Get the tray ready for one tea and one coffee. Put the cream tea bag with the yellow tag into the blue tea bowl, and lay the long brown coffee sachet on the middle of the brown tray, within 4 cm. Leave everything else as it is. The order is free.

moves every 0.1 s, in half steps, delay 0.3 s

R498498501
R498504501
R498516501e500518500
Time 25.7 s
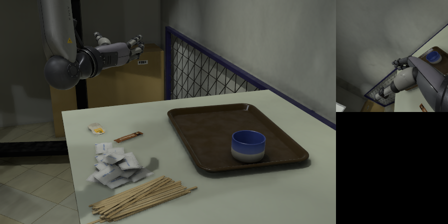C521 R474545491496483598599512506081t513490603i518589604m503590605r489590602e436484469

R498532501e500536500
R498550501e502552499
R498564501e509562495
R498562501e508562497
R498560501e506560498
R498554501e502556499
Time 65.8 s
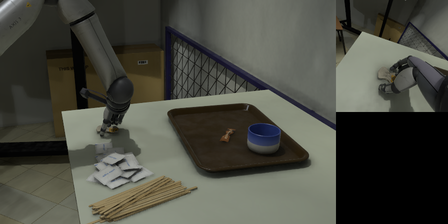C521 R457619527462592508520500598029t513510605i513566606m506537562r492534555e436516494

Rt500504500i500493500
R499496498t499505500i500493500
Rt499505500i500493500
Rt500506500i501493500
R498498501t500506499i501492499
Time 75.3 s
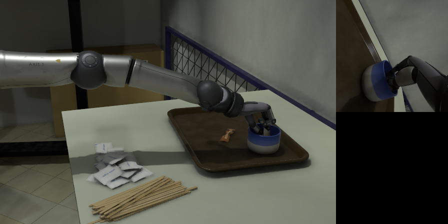C521 R568609499548587490584458535000t512529605i514543605m506537560r492534553e455563487

hold
hold
hold
Rt500504499i500498500
Rt500499499i499505501m500500501r500500502
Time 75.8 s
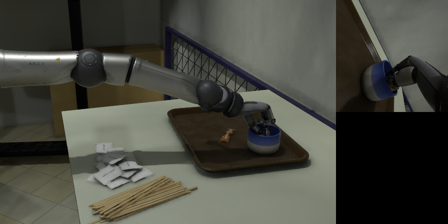C521 R567609498548587490584458535000t513529606i514543605m506537560r492534553e455562487

Rt500495499i499511500m500500502
Rt500493499i499512499r500500502
Rt500495500i499509500
Ri499504500
hold
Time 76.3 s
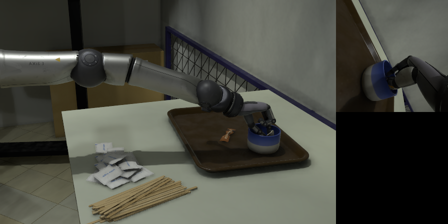C521 R567609498548587490584458535003t513527605i513549605m506537561r492534555e455562487

R497496500
R497482500
R497464500
R494444499
R492430499502500499500
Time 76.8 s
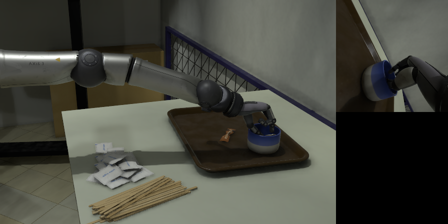C521 R567609498548587490584458535010t513523605i513555605m506537562r492534555e455562487

R481418495504500502500
R469410493507500502500t500498500i500502500
R454406490510500503500t500490500i500511500e473374498
R443406488511498504500t500498500i500504500
R435408487512496506500t500492500i500507500
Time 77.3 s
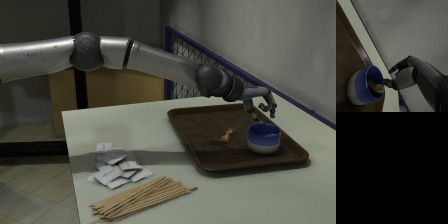C521 R566595498547588491584458534010t513523605i513555605m506537562r492534555e453548490

R433410486512496506500t500498500i500501500
R443422488511498504500t500490500i500509500
R454438490508498504500t500484500i500516500
R471460495t500477499i500522499
Rt500481498i500518498
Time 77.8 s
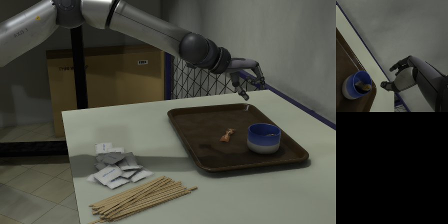C521 R555578496545589499585458532022t512515605i513564605m506537562r492534555e447527488

hold
R497498500
hold
hold
hold
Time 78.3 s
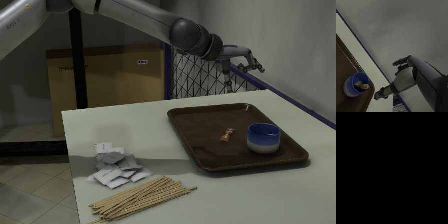C521 R550572495544590502585458532060t513490603i512589604m506537562r492534555e441519488

hold
hold
hold
hold
hold
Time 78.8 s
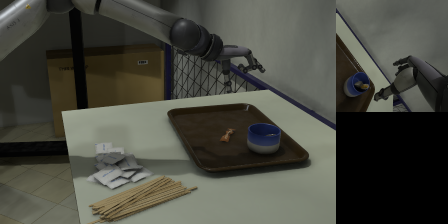C521 R550572495544590502585458532060t512490603i512589604m506537562r492534555e441519488

hold
hold
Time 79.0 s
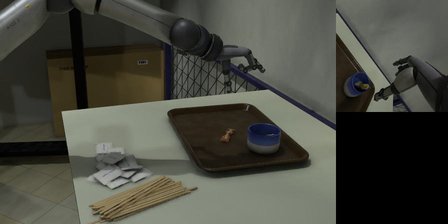C521 R550572495544590502585458532060t512490603i512589604m506537562r492534555e441519488

hold
hold
hold
hold
hold
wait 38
done
